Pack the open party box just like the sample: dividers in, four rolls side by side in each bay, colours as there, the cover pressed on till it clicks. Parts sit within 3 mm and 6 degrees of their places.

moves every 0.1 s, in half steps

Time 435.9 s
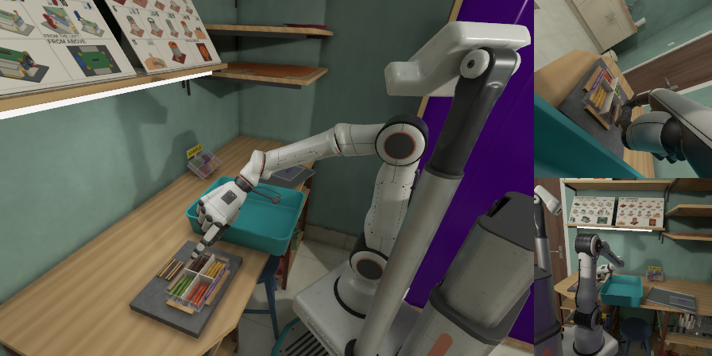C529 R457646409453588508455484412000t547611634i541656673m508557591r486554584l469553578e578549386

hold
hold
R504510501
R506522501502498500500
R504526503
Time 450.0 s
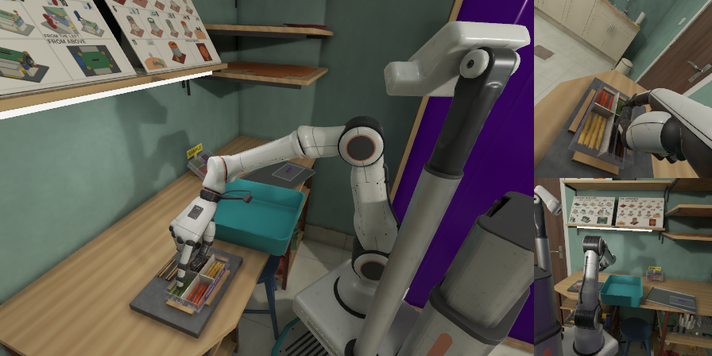C529 R452653388495600493450491414000t546611634i541656672m508557591r486554584l469553578e557553392

hold
R502496500i499499501
R502492500i499498501
R502486500
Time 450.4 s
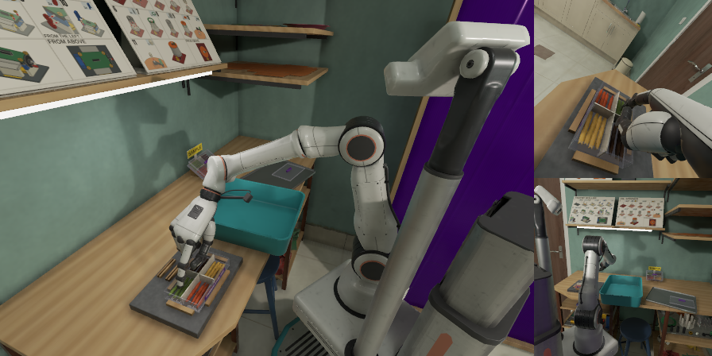C529 R452653389495600493449492414000t546611634i540656672m508557591r486554584l469553578e558553392

R502478500
R502468500i501501500
R502464500
R502476500
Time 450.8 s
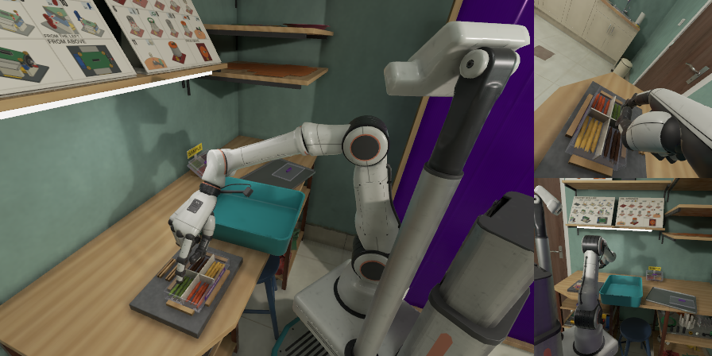C529 R452647389495600493449492414000t546611634i541656672m508557591r486554584l469553578e560552391

hold
hold
hold
R502498500
R507496497498500498500
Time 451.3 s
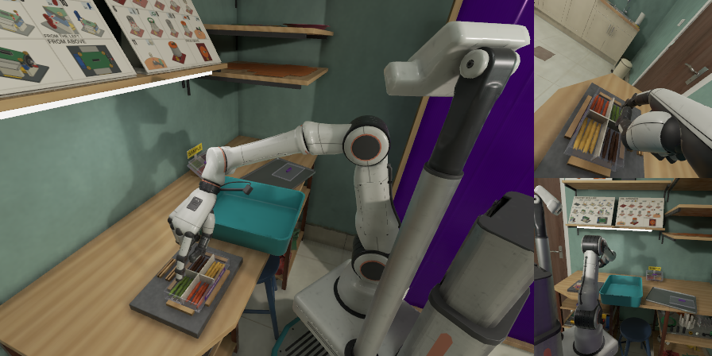C529 R452646389495600493449492414000t546611634i541656672m508557591r486554584l469553578e560552391

R517494495497500493500
R530494492496500487500
R541496488494500478500
R544500486492500476500
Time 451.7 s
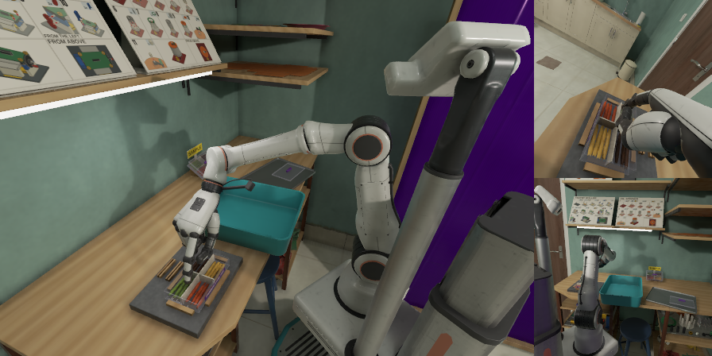C529 R460646386507599490449495414000t546611634i541656672m508557591r486554584l469553578e560552391

R535506489494500480500
R522506492496498489500
R511502496
R504500499498500498500
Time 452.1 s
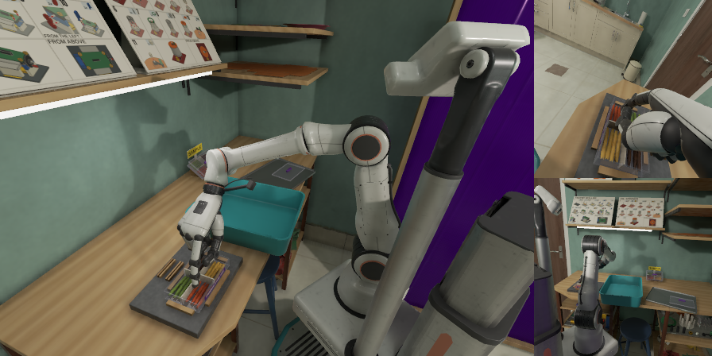C529 R464647384514598487449496414000t546611634i541656672m508557591r486554584l469553578e560552391

hold
hold
R502498500
R502500500
R506512499500500502500
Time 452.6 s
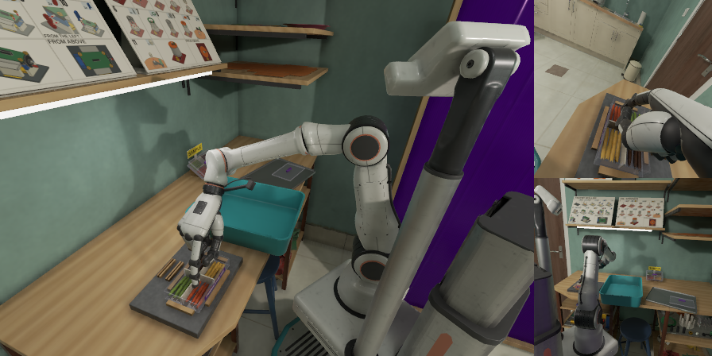C529 R464647384514598487449496414000t546611634i541656672m508557591r486554584l469553578e559553391

R510524500499500504500
R508526500
R504520501
R502514500
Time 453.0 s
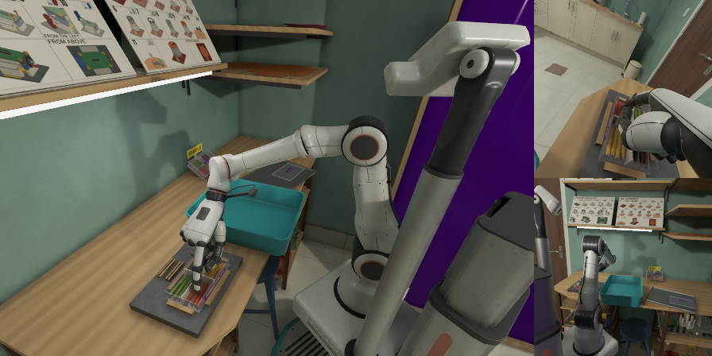C529 R465653384513598486449495414000t546611634i541656672m508557591r486554584l469553578e559553391

R502508500
R502506500
R502506500
hold
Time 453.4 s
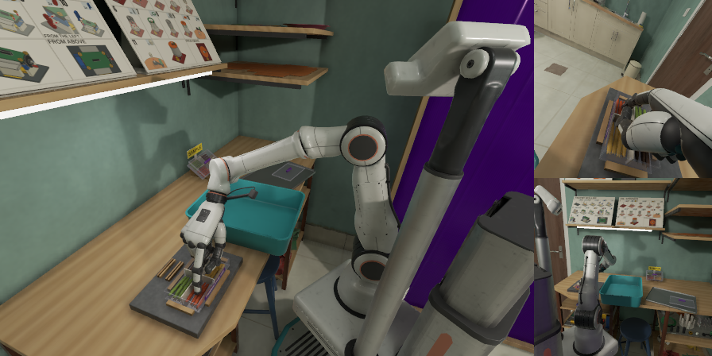C529 R465654384513598486449494414000t546611634i542657672m508557591r486554584l469553578e558553392

Ri499499500
R502502500
Ri499499501
R502500500502502502500
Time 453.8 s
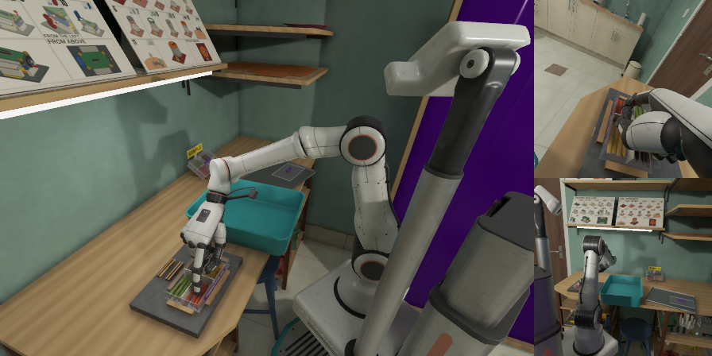C529 R465654384512598486449494414000t546611634i542657672m508557591r486554584l469553578e558553392

R504500501506502511500i499498501
R504500499511500518500
R504500499512500523500i498498501
R504500499511502525500i498498501
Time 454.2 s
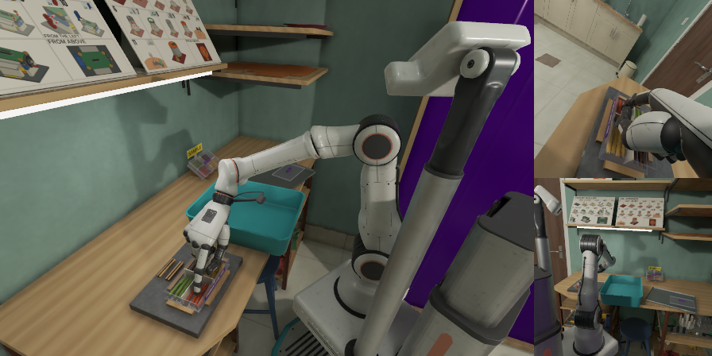C529 R464654384498600491449491414000t546611634i542656672m508557591r486554584l469553578e565551389

R506500501512502523500
R506502501512502523500
R504502501512500523500
R506500499512500523500
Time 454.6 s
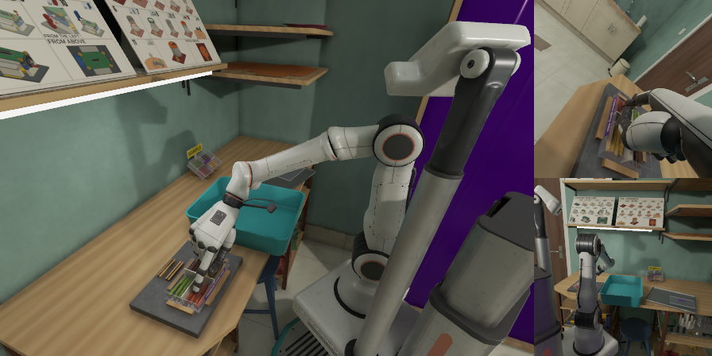C529 R464654385481598497451488414000t546611634i540657672m508557591r486554584l469553578e575549386

R504498499507500514500
R504494501
R502488500
R502478500i501498500
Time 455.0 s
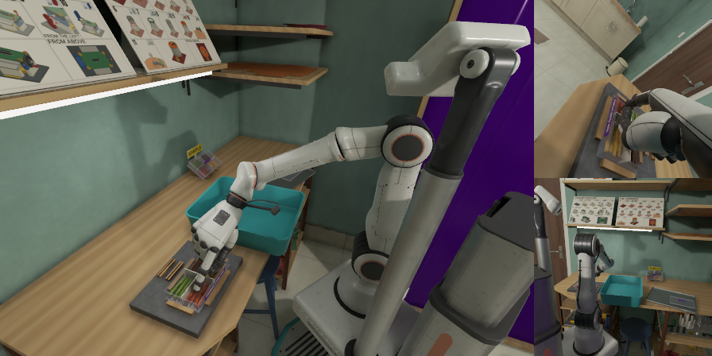C529 R464652385477597500451488414000t546611634i540655673m508557591r486554584l469553578e579549384

R502468500i501500500
R502466500i501502499
R500476500
hold
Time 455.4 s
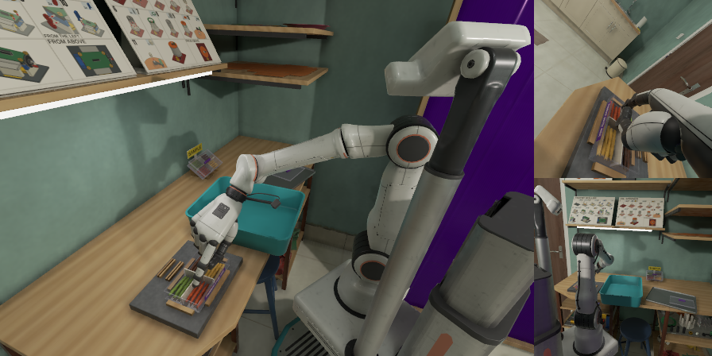C529 R464646385477597500451488414000t546611634i541656672m508557591r486554584l469553578e581549384

hold
hold
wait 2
R506494499496500489500
R509492494494500478500
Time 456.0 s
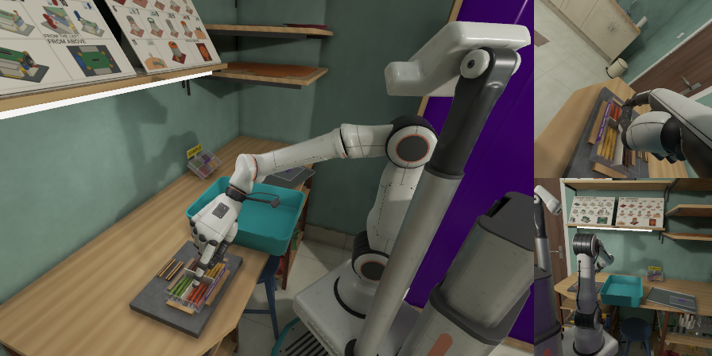C529 R465646384480598499451489414000t546611634i541656672m508557591r486554584l469553578e580549384

R508498491493500474500
R508504491493500474500
R505504495495500483500
hold
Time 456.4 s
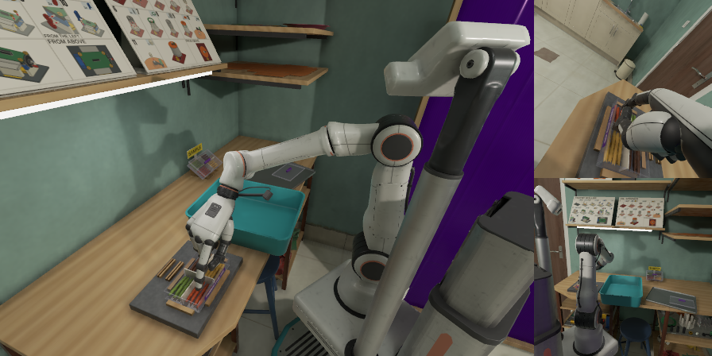C529 R467647382496600495449493414000t546611634i541656672m508557591r486554584l469553578e573550386

R502498500498500500500
hold
hold
R506512499500500502500
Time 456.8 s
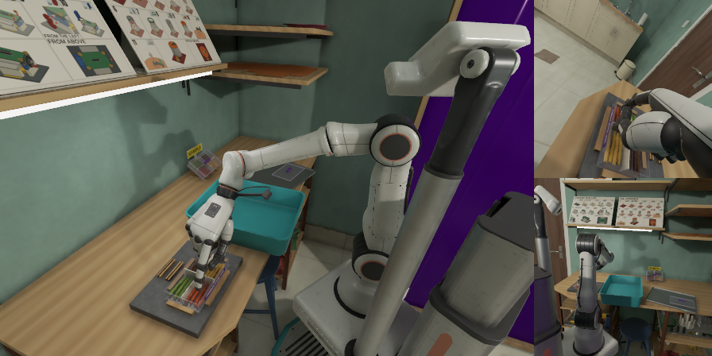C529 R467646382497600494449493414000t546611634i541656672m508557591r486554584l469553578e573550386

R510524500
R510526500500500502500
R506522499
R504516499
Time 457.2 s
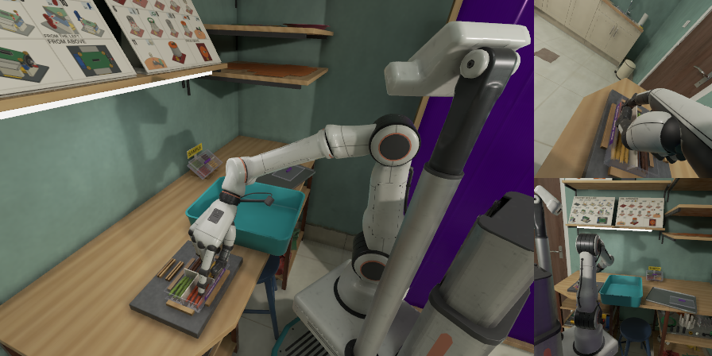C529 R468652382496600493449492414000t546611634i541656672m508557591r486554584l469553578e573550386

R504508501
R504506501
R504506501
hold
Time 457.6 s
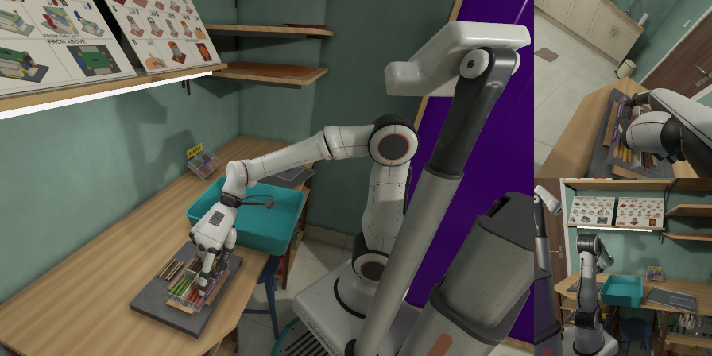C529 R468654382495600493449492414000t546611634i541657672m508557591r486554584l469553578e572550387

Ri500499501
hold
Ri500498501
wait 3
R502502502
hold
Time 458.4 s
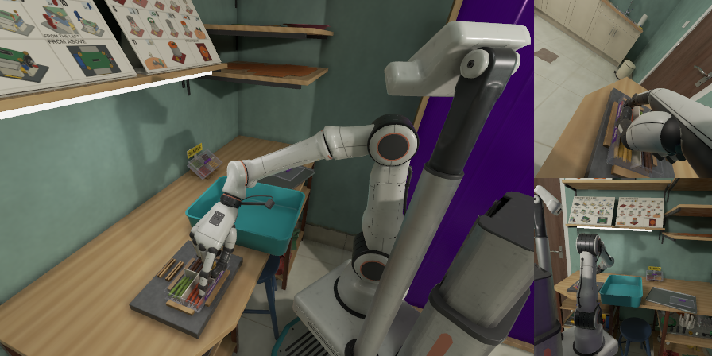C529 R468654382495600493449491414000t546611634i541657672m508557591r486554584l469553578e572550387

R502498502i500498500
R502494502
R500486502i500498501
R500478502
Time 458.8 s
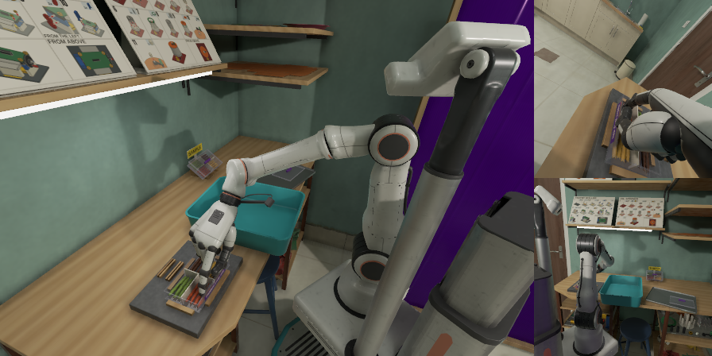C529 R468652382496600493449492414000t546611634i541655673m508557591r486554584l469553578e572550387

R500470502i500501500
R500466502
R500476500
R502490500
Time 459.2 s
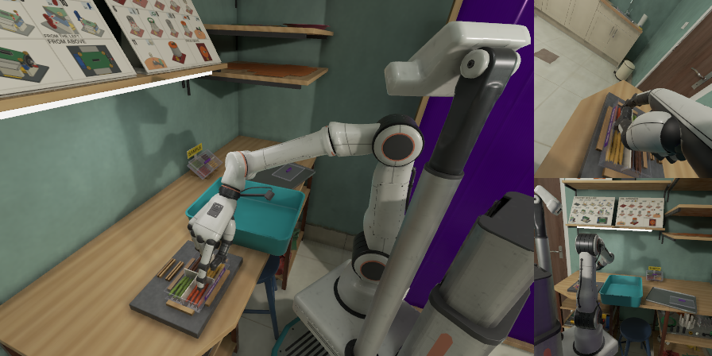C529 R468647383495600494449492414000t546611634i541656672m508557591r486554584l469553578e574550386

hold
hold
R497488505500504500500
R490474508502510498500
R481466515509522496500
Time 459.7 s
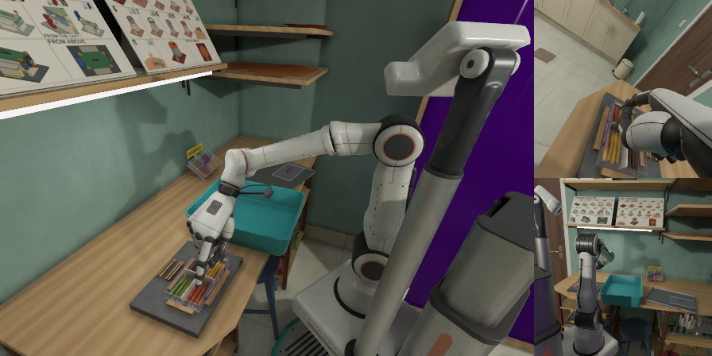C529 R466644384496600494446493416000t546611634i541656672m508557591r486554584l469553578e575549386

R471466521514534493500
R467470524516540491500
R466474526518542491500
R467478524516544491500
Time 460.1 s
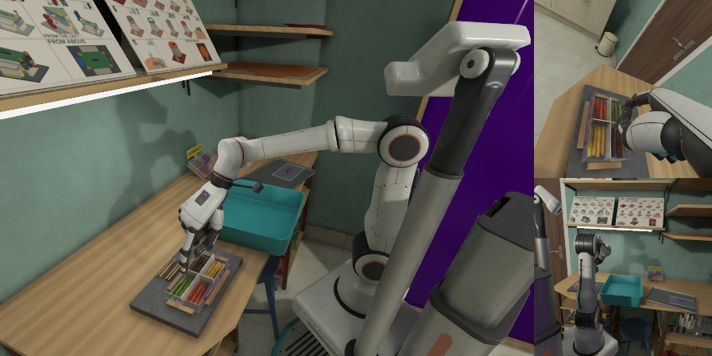C529 R460638389504600506424507435000t546611634i541656672m508557591r486554584l469553578e576549385

R465480524514544489500
R464482526515544487500
R464484526515544487500
R464482528513544486500
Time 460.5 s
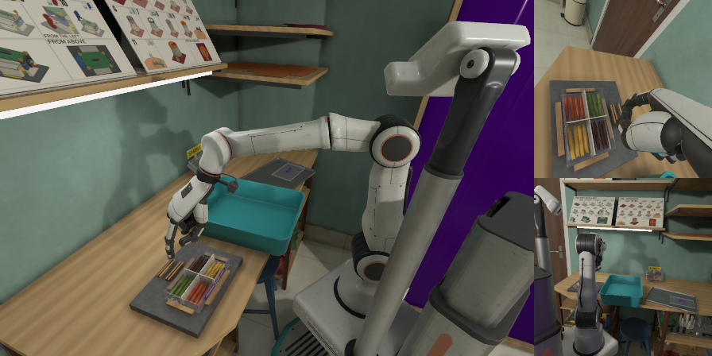C529 R452634395518598511409520465000t546611634i541656672m508557591r486554584l469553578e570550385

R462482529511544484500
R461484531509540484500
R466488530509534485500
R480494517505520493500
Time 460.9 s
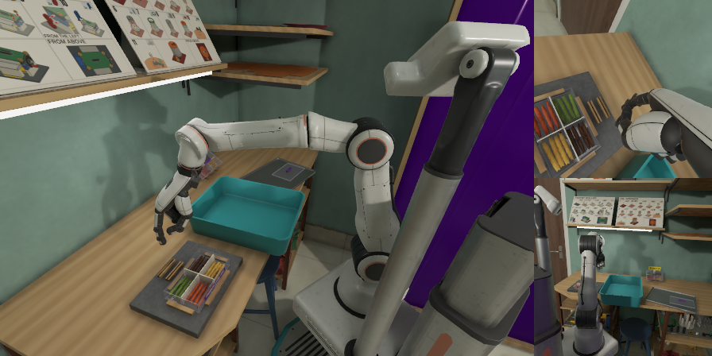C529 R445631401532594509406533495000t546611634i541656672m508557591r486554584l469553578e557553387

R495496505
R504498501502500500500
hold
R502498498500502500500
